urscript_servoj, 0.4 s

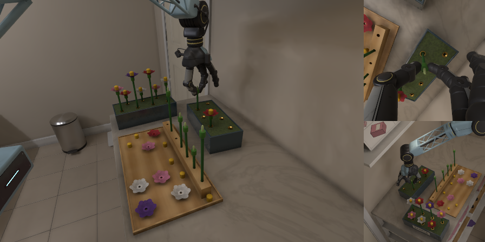R joints -22 46 25 72 -20 63 12, 730 485 173, 5 4 -100, 81 59 6, 10, tips 0 -18 175, 30 95 176, 0 15 178, -30 95 176. Torso joints 439. Camera 543 -266 479, 13 85 -51, 98 -18 -5
servoj([-0.3762, 0.8009, 0.4389, 1.2578, -0.3480, 1.0935, 0.2091])
rq_move(239)
set_thumb([0.000, -0.018, 0.175])
set_index([0.030, 0.095, 0.176])
set_middle([0.000, 0.015, 0.178])
set_ring([-0.030, 0.095, 0.176])
set_torso([0.439])

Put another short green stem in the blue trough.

servoj([-0.3716, 0.8386, 0.4402, 1.2926, -0.3745, 1.0276, 0.2288])
rq_move(255)
set_thumb([0.000, -0.015, 0.175])
set_middle([0.000, 0.012, 0.177])
